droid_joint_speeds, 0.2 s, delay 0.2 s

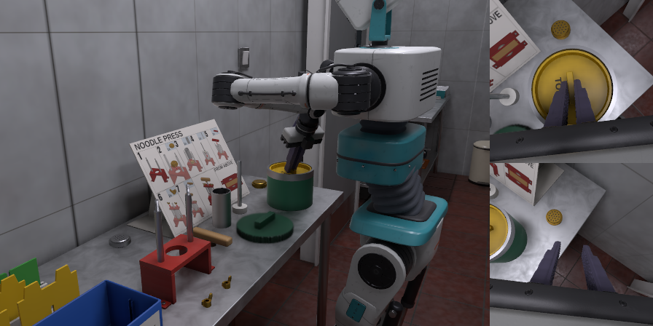R joints 54 72 -50 127 -104 74 18, 453 -254 207, 40 25 -88, 54 -84 0, 40. L joints 88 12 -106 126 50 -78 93, 354 -46 127, 41 -23 -88, -48 -88 0, 11. Torso joints 393. Base. Camera -319 1171 564, 55 -78 -29, -82 -58 -1

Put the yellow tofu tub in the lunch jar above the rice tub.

[0.00, 0.00, 0.00, 0.00, 0.00, 0.00, 0.00, 0.69, 0.01, 0.00, 0.01, 0.00, 0.01, 0.00, 0.00, 0.81, 0.000, 0.000, 0.000, 0.00]
